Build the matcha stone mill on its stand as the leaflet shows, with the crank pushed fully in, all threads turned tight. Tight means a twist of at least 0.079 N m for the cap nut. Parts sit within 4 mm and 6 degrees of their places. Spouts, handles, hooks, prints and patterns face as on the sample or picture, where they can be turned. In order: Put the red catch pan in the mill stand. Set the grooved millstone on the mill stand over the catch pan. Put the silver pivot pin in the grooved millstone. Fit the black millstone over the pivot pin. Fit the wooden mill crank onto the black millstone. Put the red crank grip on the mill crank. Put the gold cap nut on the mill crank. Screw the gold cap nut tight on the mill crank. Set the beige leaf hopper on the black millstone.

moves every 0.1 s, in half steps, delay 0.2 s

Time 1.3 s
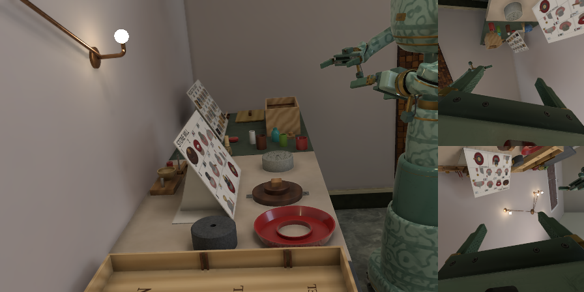C517 R609557672426511433567495426110e711511704 L602559548462524589413459473110e685518522

hold
R500498500
L500498500
Re504506503 Le505508497
Re507510505 Le509514495
Re509514507 Le511518494
Re509514507 Le511518494
Re511516508 Le511522492
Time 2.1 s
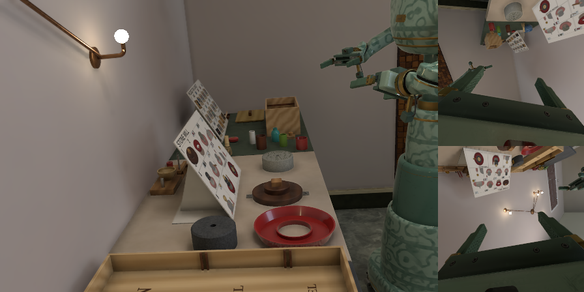C517 R609557672426511433567494426110e711512704 L602559548462524589413459474110e686520522

R500498500e511518508 Le512526490
Re513520510 Le514528490
Re512522512 L500498498e514530488
Re512524512 Le512532488
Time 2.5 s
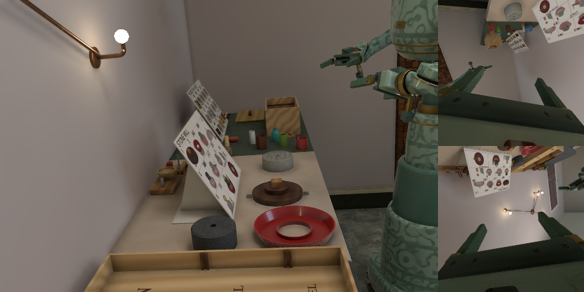C517 R609557672426511433566495425110e713516706 L602559548462524589413459474110e688524520

R500498500e512524514 Le512532486
Re510524514 Le512534486
Re510524514 Le510534485
Re510526514 Le508532485
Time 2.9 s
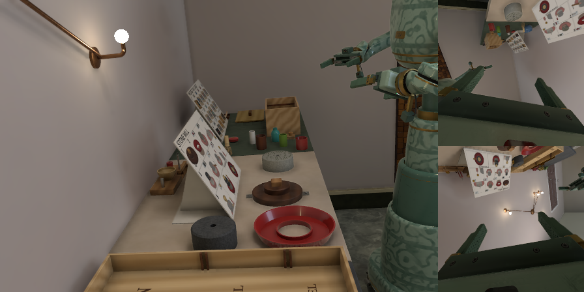C517 R609557672426511433566495425110e716520708 L602559548462524589413459474110e691531517

Re508524513 Le508532485
Re508524513 Le506532485
Re506524513 L498498498e506530485
Re506524515 Le504530484
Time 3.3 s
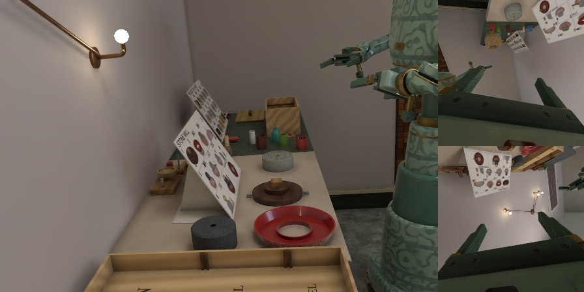C517 R609557672426511433566495425110e718526711 L602559548462524589413459474110e693538514

Re504522515 Le504530484
Re504522515 L500500500e504530484
Re504522515 Le504530484
Re502522512 L500500500e502530484
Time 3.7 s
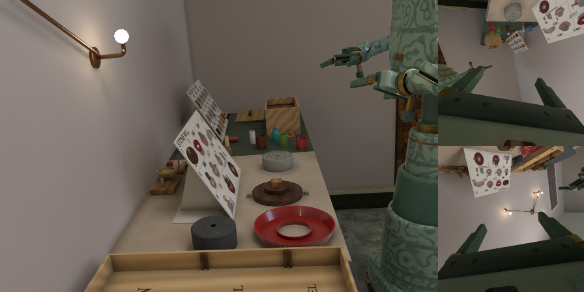C517 R609557672426511433566495425110e719530715 L602559548462524589413459474110e694544511

R498500500e502522512 Le502530486
Re502520512 Le502528486
Re501516510 L500500500e502522488
Re501512506 Le501516492
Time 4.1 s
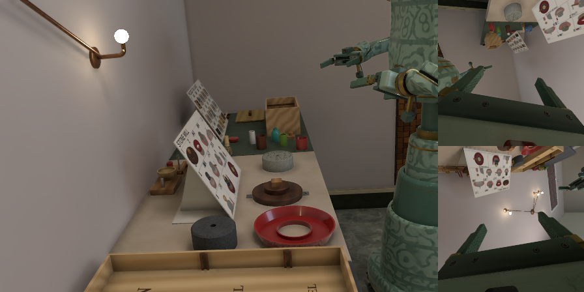C517 R609557672426511433566495425110e720534718 L602559548462524589413459474110e694551507

Re501510504 Le501514494
L500502500500498500500
R500502500e500506502 Le500508498
hold
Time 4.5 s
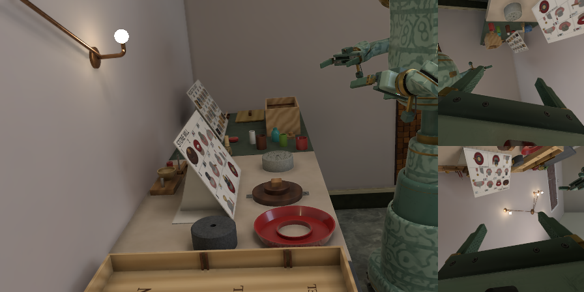C517 R609557672426511433566495425110e720537720 L602559548462524589413459474110e694554505

hold
hold
hold
R500502500 L500502500
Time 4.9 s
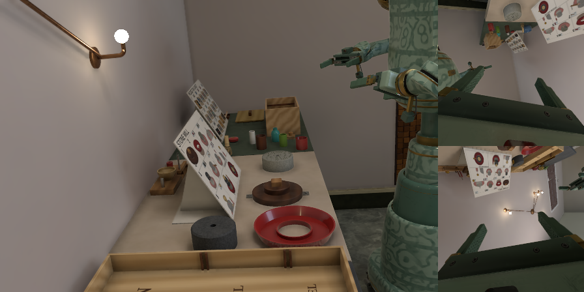C517 R609557672426511433566495425110e720538720 L602559548461524589413459473110e695555505

R500510500e501514494 L500510500e502482470
R500526500e502530486 L500526498e504472446
R500542500e503544482 L500544498e502480446
R500552500e503552478 L500554498e498494457
R500556500e501554478 L500556498e495506467
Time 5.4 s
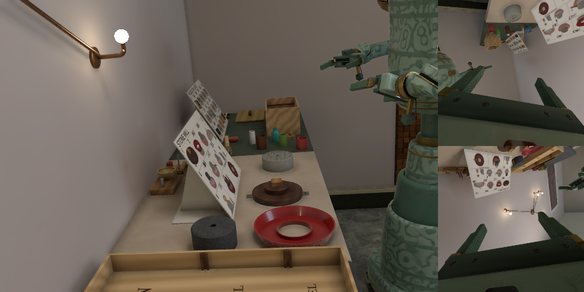C517 R609559672426511433566495425110e720541719 L602562549462524589413459473110e695552500

R500550500e501550482 L500550498e495514475
R500544500e500544486 L500544500e495518481
R500540500e500542486 L500540500e494516483
R500530500e502536488 L502528500e497512481
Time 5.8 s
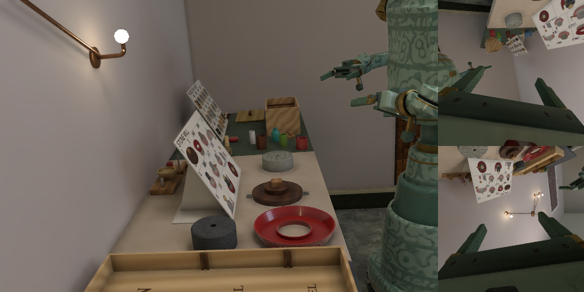C517 R609571672426511433566495425110e721551714 L602573548462524589413459473110e694553492

Re503522490 Le498502486
hold
hold
R502502500
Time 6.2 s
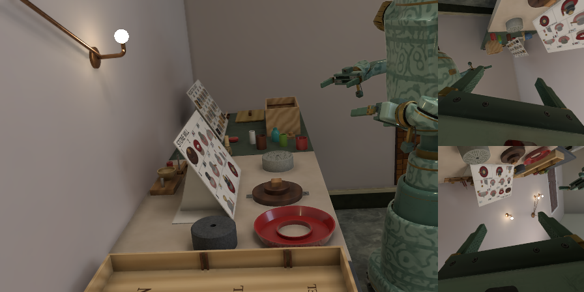C517 R609577672426511433566495425110e721559712 L602579548462524589413459473110e694555489

hold
R498502500 L500502502500500500460
R486512500494500497500 L497508506496504501460
R470524498489500492500 L494518513490508501460
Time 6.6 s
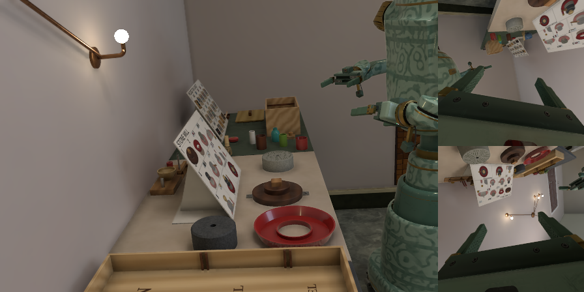C517 R609577672426511433566495425110e721559712 L602579548462524589413459473110e694555489

R448542497480500487500 L489530523482514501460
R432556494474500482500 L484540530475518503460
R422564495471500480500 L481546534471522502488
R416568494469500479500 L481550536469522504500
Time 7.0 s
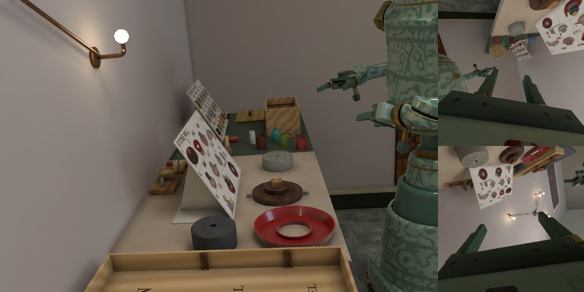C517 R603581671427509433566485426110e715564714 L601583551466530589412457481038e689555488

R416570494467500479500 L481552536469522504500
R414572494467500477500 L483552536467524503500
R418568494469502475500 L483548534467524503500
R426558493471504476500 L484544528467524503500
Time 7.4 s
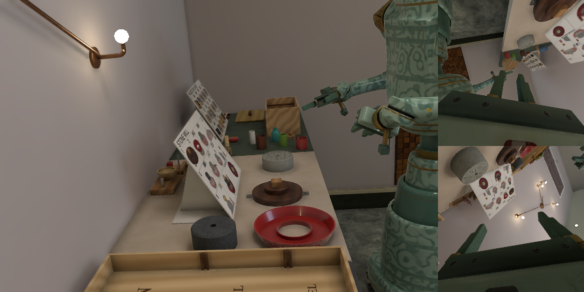C517 R586595670428503431563460433110e696578713 L597593559479548586412453505026e676559489

R443544492476506472500 L487536520469524506500
R461526488482506469500 L492526511469524508500
R482508487487508466500 L497516504470522510500
R494496485491510464500 L500510500470524512500
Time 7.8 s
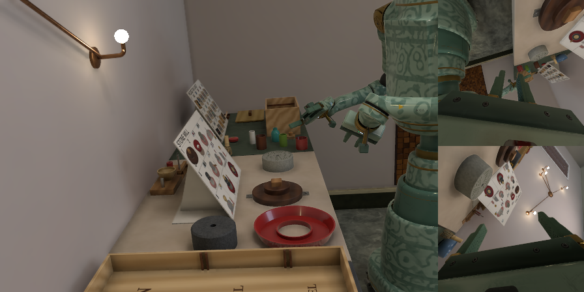C517 R570608668427501431552436444110e680586709 L593603565492566575416455531026e663563493

R500490484493510463500 L501508496470524512500
R500488484493510463500 L499506494470522512500
R500488484493510465500 L499506494472520510500
R501486482492508471500 L499506496477518509500
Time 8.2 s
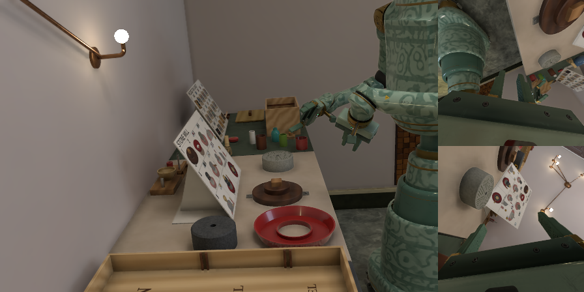C517 R568608665425515435530421447110e677581718 L593606565498580560427458554026e656562495

R502488484490508472500 L499504496478518509500
R501490490490510468500 L499504496474520510500
R503492494493510463500 L499504494472522510500
R505494491494510461500 L499506494470524510500
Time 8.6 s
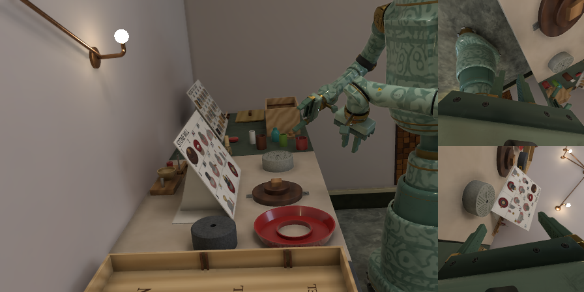C517 R568605661426527438509413451110e660563738 L592607564499590544439464571026e651561496

R506492485494510461500 L499504494470524512500
R507490483494510461500 L497504493470524512500e475506517
R506490485494510461500 L497504493470524512500
R508492489494512461500 L497504493470524512500
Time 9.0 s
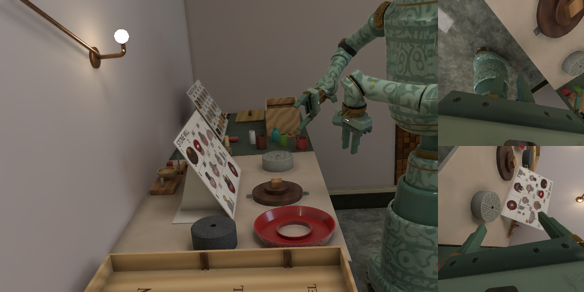C517 R568603659431543442482412456110e644547744 L592608562497597525454477586026e645561499

R509494491495512461500 L497502495470524512500
R511496494497512463500 L497502495470524512500
R513496494499514462500 L495502495470524512500
R513498496499514462500 L495502493470522510500
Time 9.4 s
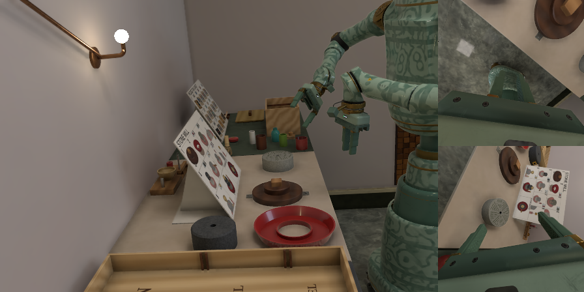C517 R569602656440559446455419462110e636541744 L591609561491600504472493596026e640562502

R512498498501512466500 L497500495475520508500
L498500498485512506500
R504498499499502494500
hold
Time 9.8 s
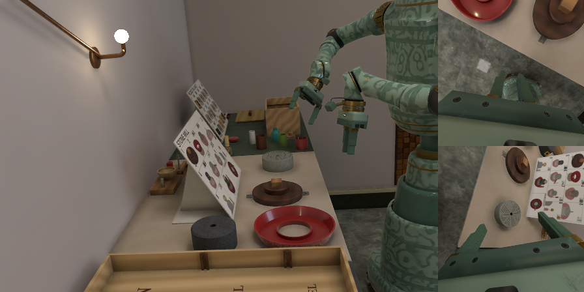C517 R572601656453573451432434468110e631537743 L590610560483598486487512598026e636562506

hold
R504498499500506484500 L498500498487510504500
R508498499500512470500 L495500495474520510500
R512496498501514464500 L495500495470524512500
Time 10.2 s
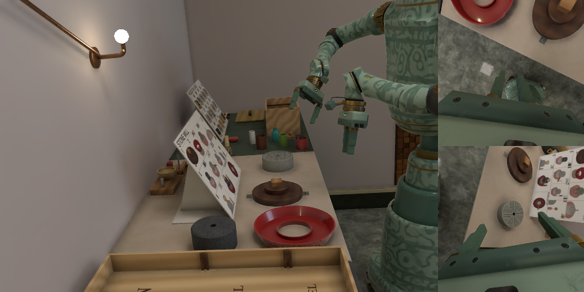C517 R572601656454574451430436469110e631536743 L590610560482597484489514598026e635562506

R514496498501514464500 L495498495470522512500
R515494496501514462500 L494498497470524512500
R513494496499514462500 L494498497470524512500
R513494496499514464500 L494500497472524512500
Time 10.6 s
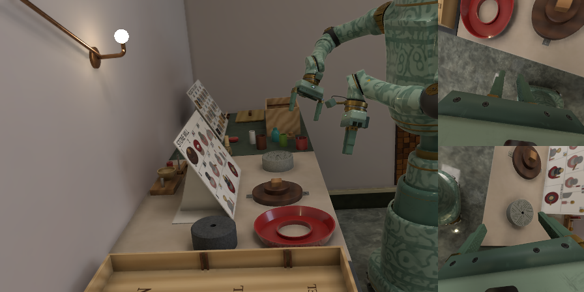C517 R574600655469584455414455476110e626534741 L589610559471591469502533594026e633563510

R515492496499514464500 L493500495472524510500
R515492496501514464500 L489504490475526506500
R512494498501512468500 L484510482479526503500
R508496497499508476500 L478520469486528496500
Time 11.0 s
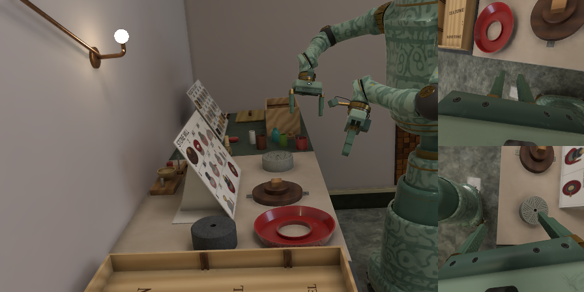C517 R577599655488590457403480485110e621533738 L587610558457580458514552584026e632565513

R507494497501506482500 L472528458492530487500
L467532449499532482500
L466536445501534480500
L466536445501534478500
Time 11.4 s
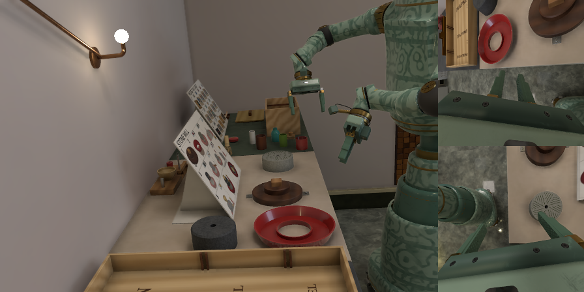C517 R579598654502591458400499492110e618532736 L583614553451576458532561573026e632560508

L466538445501534478500
L466536445501534478500
L468538445501534478500
L468538445501534478500
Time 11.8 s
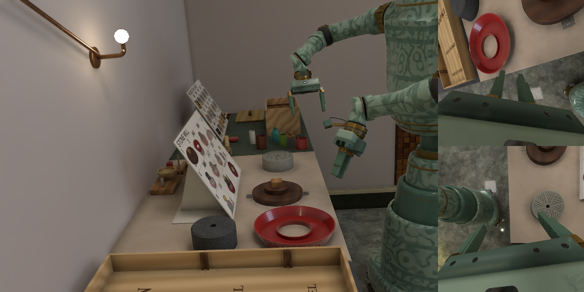C517 R579598654503591458400500492110e618532735 L575622541454584470557554562026e634551499

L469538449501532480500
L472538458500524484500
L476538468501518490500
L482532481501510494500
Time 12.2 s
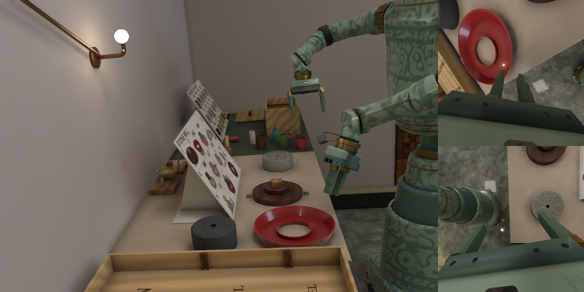C517 R579598654503591458400500492110e618532735 L568630530462590480578543546026e635547496

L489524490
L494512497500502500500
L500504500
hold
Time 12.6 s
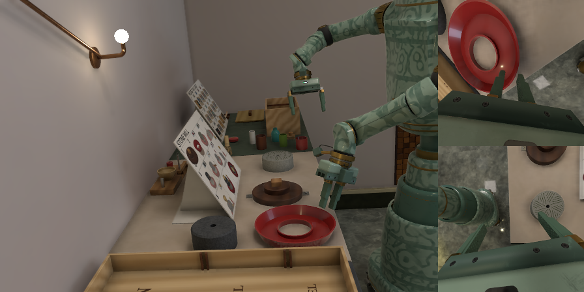C517 R579598654503591458400500492110e618532735 L564637525465592484583538539026e633548498

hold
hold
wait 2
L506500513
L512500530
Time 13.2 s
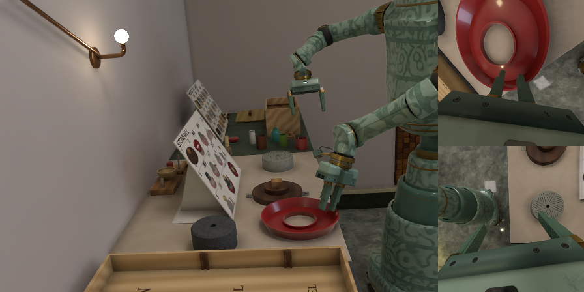C517 R579598654503591458400500492110e618532735 L564638525465592484584539539026e633549498

L519502547
L524504556e488508514
L523510554
L514516544
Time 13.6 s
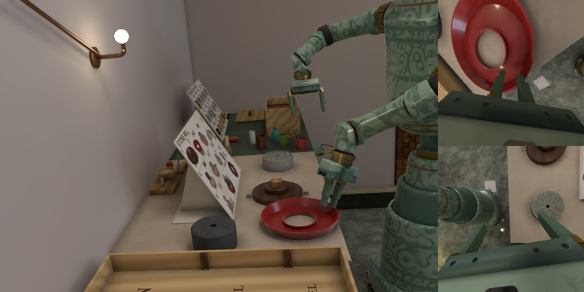C517 R579598654503591458400500492110e618532735 L567638532465592484584539539026e633550499

L506528525
L499538508498500498500
L496542497
L495528495
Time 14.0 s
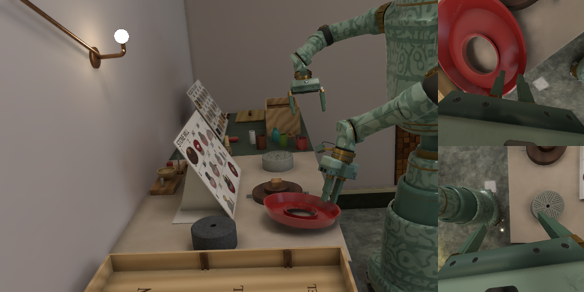C517 R579598654503591458400500492110e618532735 L569640540464592484583539539025e631552503

L497512495
hold
L498502498500500500474
L498504498
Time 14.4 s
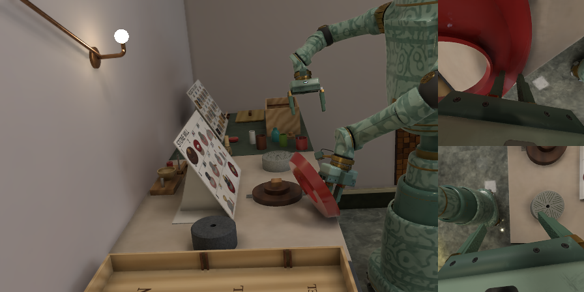C517 R579598654503591458400500492110e618532735 L568645539465592484584539539026e630555505

hold
hold
L500494498
L500482498
